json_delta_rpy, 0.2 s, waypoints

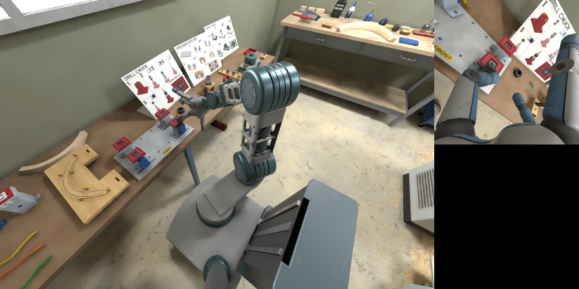R 447 -293 1008, 76 -3 -65, -2 -100 3, 44, tips 0 -31 157, 124 0 139, 0 32 157, -124 0 138. Base. Head -55 55. Camera -20 104 1545, 33 -47 -82, -82 -57 0

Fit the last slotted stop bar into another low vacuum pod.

{"arm": {"position": {"x": 6.0, "y": -52.3, "z": 3.2}, "rotation": {"roll": 0.0, "pitch": -0.1, "yaw": 0.0}, "thumb": {"thumb_x": 0.0, "thumb_y": 0.0, "thumb_z": -0.8}, "index": {"index_x": 0.3, "index_y": 0.0, "index_z": -0.3}, "middle": {"middle_x": 0.0, "middle_y": 0.1, "middle_z": 0.0}, "ring": {"ring_x": -0.3, "ring_y": 0.0, "ring_z": 0.2}}, "base": {"forward": -0.1, "left": 0.0, "turn_left": 0.0}}
